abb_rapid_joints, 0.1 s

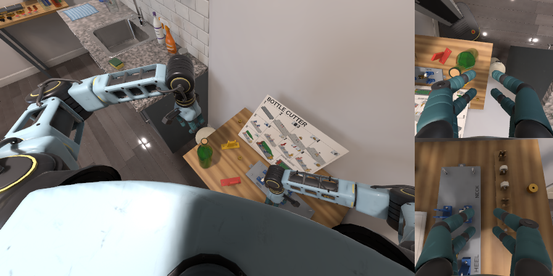R joints 44 52 -106 106 49 -83 -72, 206 -306 82, -29 -42 -86, -81 59 -1, 31, tips 19 -23 131, 19 24 131, -19 23 131, -19 -23 131. L joints 64 47 -70 125 -105 100 133, 377 138 354, 1 0 -100, 51 86 1, 26, tips 18 21 131, 19 -21 131, -19 -21 131, -19 20 131. Torso joints 944. Base. Camera 115 13 803, 44 10 -89, 22 -98 0
T_ROB_R: MoveAbsJ [43.7,51.9,-106.3,105.8,49.3,-82.8,-71.6], vmax, fine, tool0;
T_ROB_R: g_MoveTo 30.6;
T_ROB_R: Set_thumb [18.6,-23.2,131.3];
T_ROB_R: Set_index [18.6,23.6,131.1];
T_ROB_R: Set_middle [-18.6,23.3,130.8];
T_ROB_R: Set_ring [-18.6,-23.2,131.0];
T_ROB_L: MoveAbsJ [63.9,46.8,-70.4,124.5,-105.1,99.9,132.9], vmax, fine, tool0;
T_ROB_L: g_MoveTo 25.6;
T_ROB_L: Set_thumb [18.3,20.8,131.4];
T_ROB_L: Set_index [18.6,-21.0,131.3];
T_ROB_L: Set_middle [-18.6,-20.7,131.0];
T_ROB_L: Set_ring [-18.6,20.4,131.0];
Set_torso [944.1];
Set_base [0.0,0.0,0.0];

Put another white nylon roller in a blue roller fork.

T_ROB_R: MoveAbsJ [38.7,60.5,-110.5,112.2,41.6,-78.0,-67.7], vmax, fine, tool0;
T_ROB_R: g_MoveTo 30.7;
T_ROB_R: Set_thumb [18.6,-23.5,131.3];
T_ROB_R: Set_index [18.6,24.6,131.1];
T_ROB_R: Set_middle [-18.6,23.3,130.7];
T_ROB_R: Set_ring [-18.6,-22.7,131.1];
T_ROB_L: MoveAbsJ [64.0,46.8,-70.4,124.4,-105.2,99.9,132.9], vmax, fine, tool0;
T_ROB_L: Set_thumb [18.4,20.7,131.6];
T_ROB_L: Set_index [18.6,-21.3,131.3];
T_ROB_L: Set_middle [-18.6,-21.6,131.3];
T_ROB_L: Set_ring [-18.6,20.8,131.1];
Set_base [-0.1,0.1,0.0];
